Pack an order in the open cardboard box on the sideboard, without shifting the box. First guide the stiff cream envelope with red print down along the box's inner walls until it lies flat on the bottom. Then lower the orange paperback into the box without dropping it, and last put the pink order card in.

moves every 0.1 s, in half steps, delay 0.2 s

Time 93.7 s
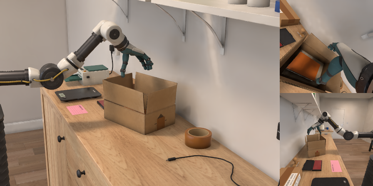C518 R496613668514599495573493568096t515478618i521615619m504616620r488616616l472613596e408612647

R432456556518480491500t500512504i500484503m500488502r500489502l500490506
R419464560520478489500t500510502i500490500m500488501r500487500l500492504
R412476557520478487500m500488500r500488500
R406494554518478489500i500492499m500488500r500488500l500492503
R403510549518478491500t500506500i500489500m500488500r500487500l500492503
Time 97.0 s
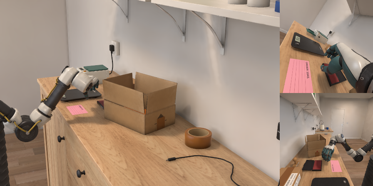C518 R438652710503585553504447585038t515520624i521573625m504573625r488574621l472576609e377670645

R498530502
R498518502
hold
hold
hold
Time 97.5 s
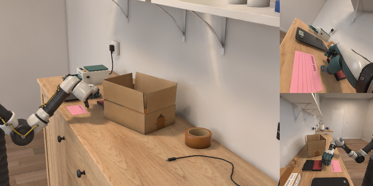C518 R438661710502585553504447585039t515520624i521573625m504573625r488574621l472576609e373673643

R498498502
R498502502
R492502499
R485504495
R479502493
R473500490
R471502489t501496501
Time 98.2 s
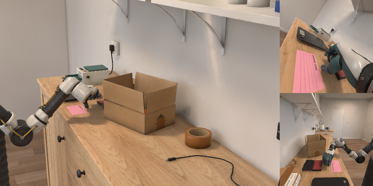C518 R437662710503585553504447585036t514523624i521573625m504573625r488574621l472576609e372674643

R472502487
R472502487t502495501
R469502489t502493501
R469504489t502492501
R470504487
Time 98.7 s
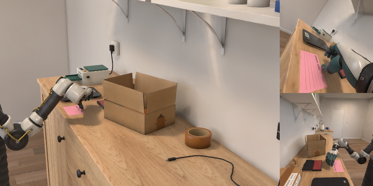C518 R430662706503585553504447585035t514524624i521573625m504573625r488574621l472576609e367677640

R470504487t503491501
R471504489t503490501
R473504490t503489501
R479502493t503488501
R487504496t503488501
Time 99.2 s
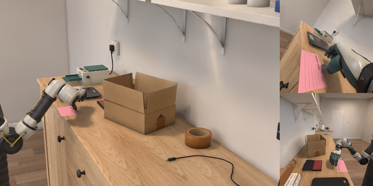C518 R423663703503585553504447584034t514524624i521573625m504573625r488574621l472576609e362680637

R492504499t503488501
hold
Rt503488501
Rt503487501
R498490502
R500480500
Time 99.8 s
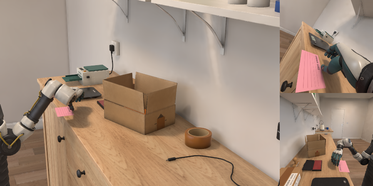C518 R421662702503585553504447584036t515522624i521573625m504573625r488574621l472576609e360681637

R499466496500496500500t502490501
R498450488500494500500t499503500
R493440468500488500500t498509500
R481442444500478502500t497510499
R469460426502472500500
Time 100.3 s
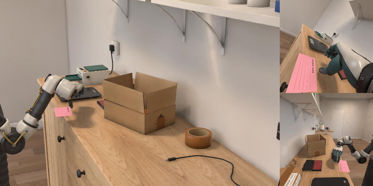C518 R421654700501585553501447585047t517512625i521573625m504574625r488574621l472576609e366679635

R459486418506472501500
R453508426508474501500t500501500
R455518440508480501500
R466518460508488503500
R477512478504492503500
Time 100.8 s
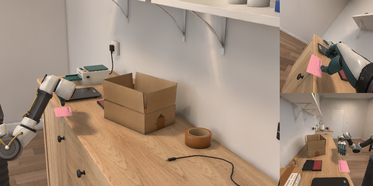C518 R411649680488583555481444581039t515520624i521573625m504574625r488574621l472576609e375670597

R487506490
hold
hold
hold
R498514502502498500500
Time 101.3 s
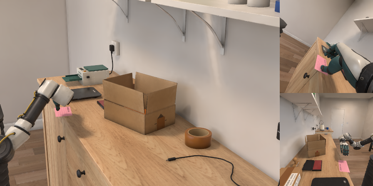C518 R407652676484581556478442579039t515520624i521573625m504574625r488574621l472576609e371664583

R500532502502496500500
R502546502500496500500
R501552504500496500500
R500550510500496500500
R499538518500496500500
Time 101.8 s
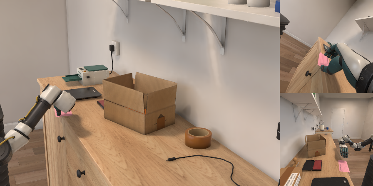C518 R407660676483581556477441577039t515520624i521573625m504574625r488574621l472576609e369667585

R496520524
R496506526
R496498522500500498500
R497496516
R496496510
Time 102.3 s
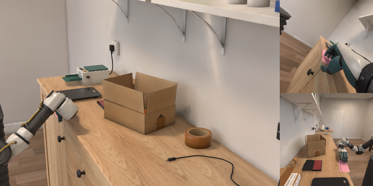C518 R407668681481581556475441577039t515520624i521573625m504574625r488574621l472576609e365675596

hold
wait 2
Rt500505500i500496500m500496500r500495500l500494500
hold
Rm500496500l500494500
Rt500504500i500497500m500496500r500495500l500495500
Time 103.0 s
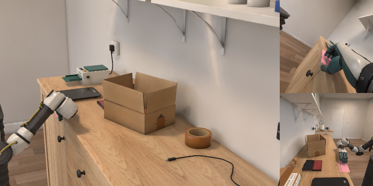C518 R407668683481581556475441576035t515522624i521571625m504572625r488571622l472573609e365676599

Rt500504500i500497500m500496500r499495500l500495500
Rt500504500i500497500m500496500l500495500
Rt500504500i500497500m500496500r500495500l500495500
Rt500504500i500497500m500496500r500495500l500495500
Rt500504500i500497500m500496500r500495500l500495500
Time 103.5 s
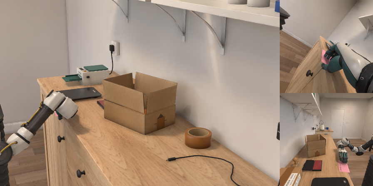C518 R407668682481581556475441576023t515528624i521567625m504566625r487564621l472565609e365676599

Rt500504500i500497500m500495500r500495500l500495500
Rt500504500i500497500m500495500r500495500l500495500
Rt500504500i500496500m500501500r500495500l500495500
Rt500503499i501500500m500499499r500499500l500501500
Rt500506498i500499500m500498499r500501500
